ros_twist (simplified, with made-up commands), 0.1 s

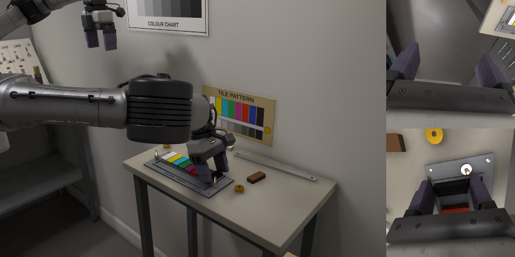R 460 -469 30, 0 -34 -94, -100 1 0, 59. L 449 -12 331, 0 0 -100, 0 -100 0, 94. Base. Camera -92 -922 464, 67 63 -39, 68 -73 -3

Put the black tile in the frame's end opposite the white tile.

right_twist: {linear: {x: 0.003, y: 0.009, z: 0.053}, angular: {x: 0.00, y: 0.00, z: 0.00}}
right_gripper: {position: 0.065}
left_twist: {linear: {x: 0.000, y: 0.000, z: 0.000}, angular: {x: 0.00, y: 0.00, z: 0.00}}
left_gripper: {position: 0.094}
cmd_vel: {linear: {x: 0.000, y: 0.000}, angular: {z: 0.00}}
